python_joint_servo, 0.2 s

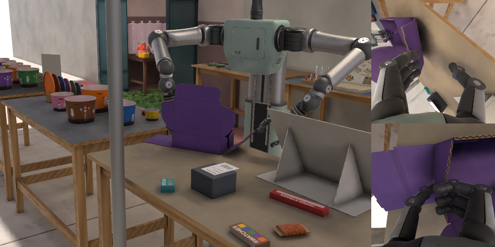R joints 89 30 -112 86 -58 9 47, 558 -126 46, -3 21 -98, -18 96 22, 0, tips 0 0 145, 23 11 108, 0 12 108, -23 11 108. L joints 84 83 -115 108 -26 22 33, 472 307 91, 28 -67 -69, 1 72 -69, 59, tips 0 43 145, 23 -34 147, 0 -34 146, -23 -34 147. Torso joints 783. Base. Camera 2153 1114 625, -78 -58 -25, -60 80 1
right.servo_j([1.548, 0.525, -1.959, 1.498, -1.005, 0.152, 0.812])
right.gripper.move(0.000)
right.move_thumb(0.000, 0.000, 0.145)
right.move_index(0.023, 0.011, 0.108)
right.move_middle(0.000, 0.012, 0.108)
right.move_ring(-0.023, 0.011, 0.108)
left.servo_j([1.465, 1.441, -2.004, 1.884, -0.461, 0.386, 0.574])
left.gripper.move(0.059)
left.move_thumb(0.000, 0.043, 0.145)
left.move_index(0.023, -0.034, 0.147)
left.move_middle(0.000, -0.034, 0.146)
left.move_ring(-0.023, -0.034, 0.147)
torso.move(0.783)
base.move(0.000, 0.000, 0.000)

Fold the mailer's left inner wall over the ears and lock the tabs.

right.servo_j([1.538, 0.505, -1.968, 1.471, -1.013, 0.160, 0.813])
right.move_thumb(0.000, 0.001, 0.144)
right.move_index(0.023, 0.011, 0.110)
right.move_ring(-0.023, 0.011, 0.112)
left.servo_j([1.425, 1.410, -2.015, 1.844, -0.410, 0.407, 0.575])
left.gripper.move(0.055)
left.move_thumb(0.000, 0.042, 0.145)
left.move_index(0.023, -0.033, 0.147)
left.move_middle(0.000, -0.032, 0.146)
left.move_ring(-0.023, -0.032, 0.147)
